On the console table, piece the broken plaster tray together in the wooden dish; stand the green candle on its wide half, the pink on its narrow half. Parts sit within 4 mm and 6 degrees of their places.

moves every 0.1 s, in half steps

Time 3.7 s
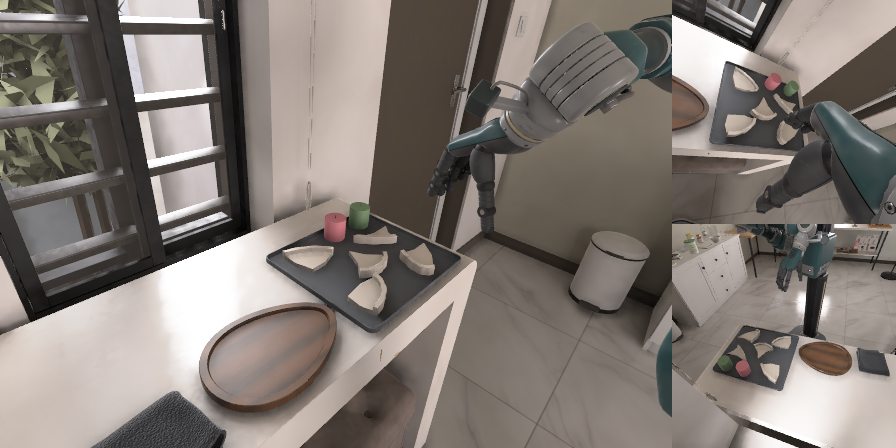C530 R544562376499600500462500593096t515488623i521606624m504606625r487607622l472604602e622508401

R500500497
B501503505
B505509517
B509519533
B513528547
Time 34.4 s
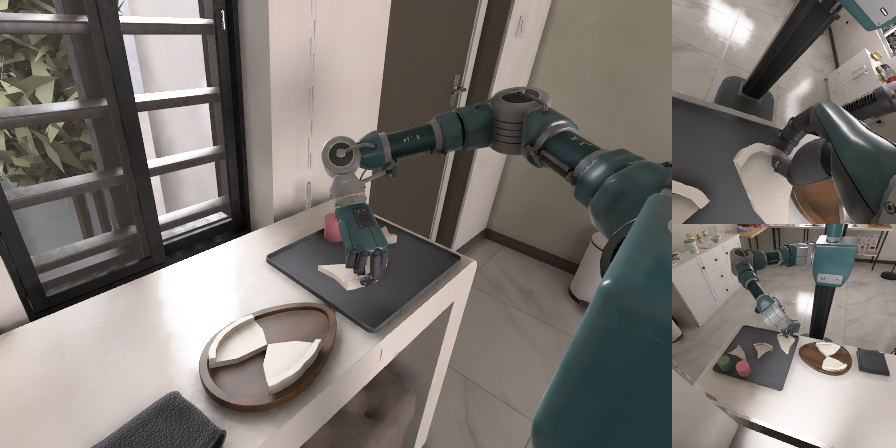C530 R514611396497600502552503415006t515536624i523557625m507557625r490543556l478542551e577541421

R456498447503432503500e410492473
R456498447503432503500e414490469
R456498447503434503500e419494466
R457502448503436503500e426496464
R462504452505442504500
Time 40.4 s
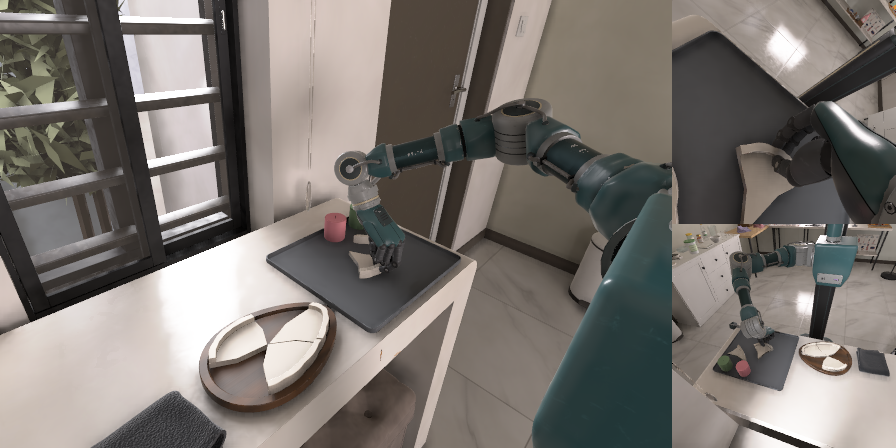C530 R527624427493600505576509436005t515537623i523557625m506558624r490540563l479539557e583546423

Rt502519493i498489496m500492496r500500497l501501498
Rl500500498
R501498496t502518493m500493497r500500497l500500498
R501480496t502517494i498490497l500500498
R496460492500502500500t502516495i498491497m499494498r500501497l500501498
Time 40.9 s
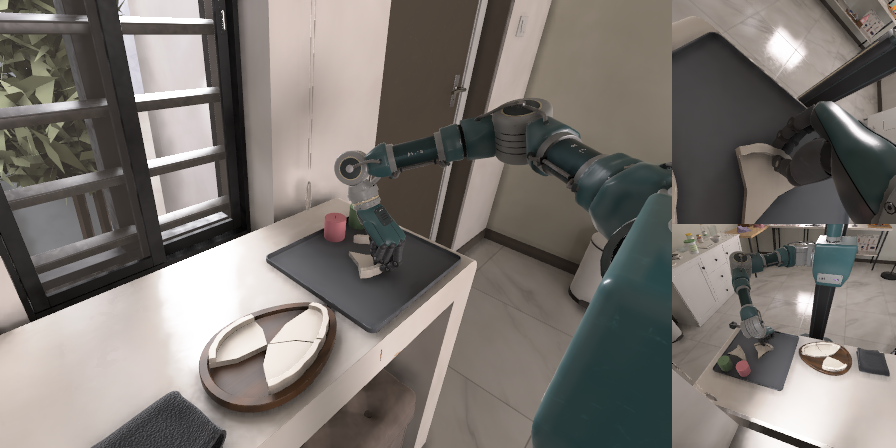C530 R528623427493600505576508436005t515537624i523557625m507557624r490540560l479540554e583546423

R479442472500512500500t502515495l500501498
R460438448500522500500t501513496i499492497m499494498r500501498l500501498e481472494
R443456425500532500500t501511496i499493497m500495498r500501498e467478493
R430480409498540499500t501510497i499494498m500496498l500501499
R424494404498544499500t501508497i499495498m500497498r499501499
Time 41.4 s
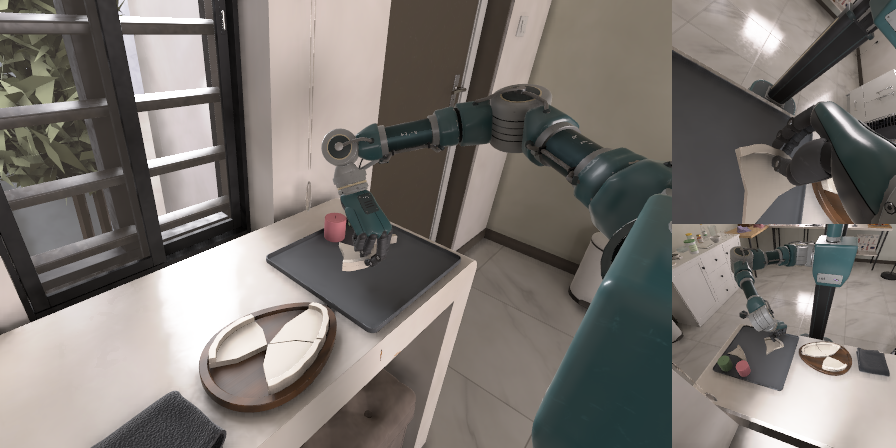C530 R516611412495600506559508420005t515537624i523557625m506557625r490541556l478541551e578540421

R425500403498544499500r499502499
R427500401499544502500t501507497m500498499
R425500400499544502500t501509497m500497499
R424500401499544502500t502512496m500496498e447494482
R422500403499544502500t502514496i499494498m500495498e449496480
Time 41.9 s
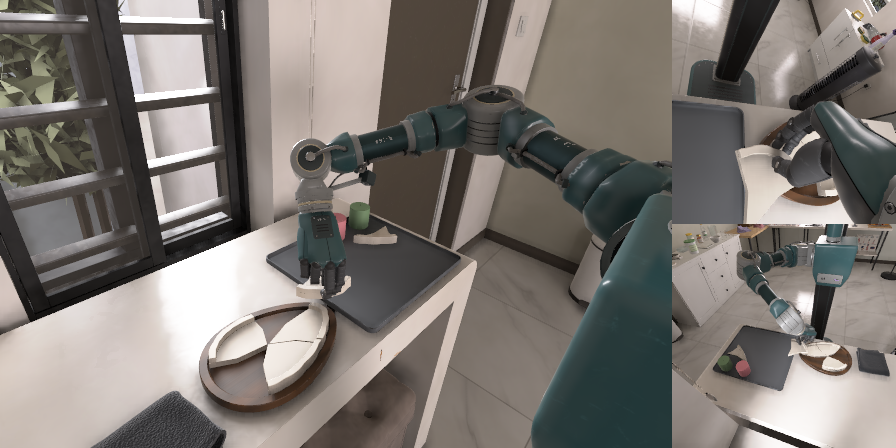C530 R496611386499600506522507403006t515536624i523556625m506558624r490543556l478542551e564540417

R424498401502546501500i499493498e444496476
R424500401502546501500t502514495i499492497m500494498e441492471
R422500403500544503500t502513496
R424500401500544503500t502511496i498493497m499495498
R426502405500544503500t502510497i498494498
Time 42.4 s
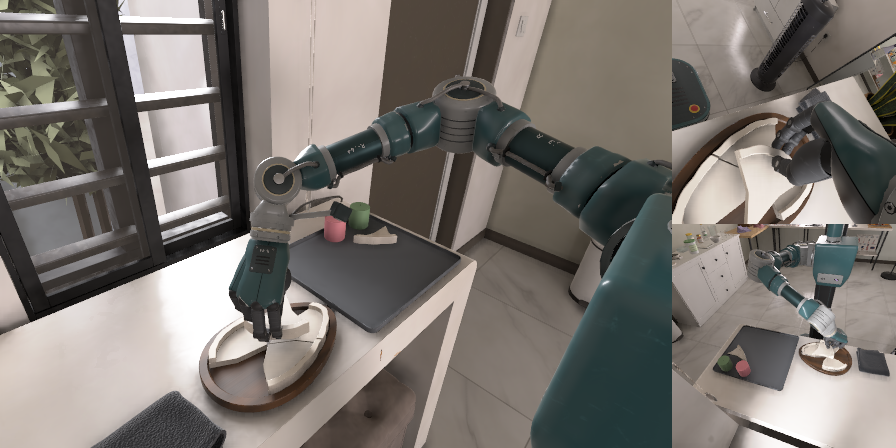C530 R475611359502600507481507402005t515537624i524556625m507557625r490543556l478542551e548537408

R430506412502540501500t501509497i499495498m499496498
R446512433503530503500
R468518457502520504500i499495498m500497499
R484512481500510503500
hold
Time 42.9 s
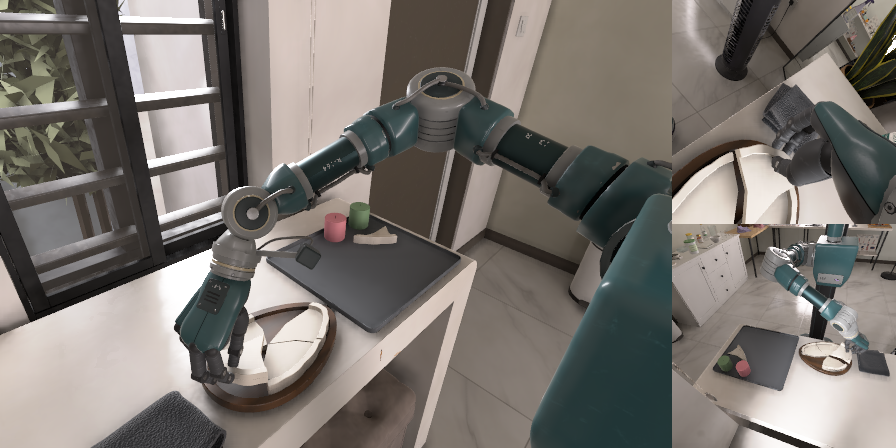C530 R464614344503600507458508410006t515536624i524556625m506557625r490543556l478542551e537534399

hold
hold
hold
hold
R500506494504506501500
R499514492510510501500
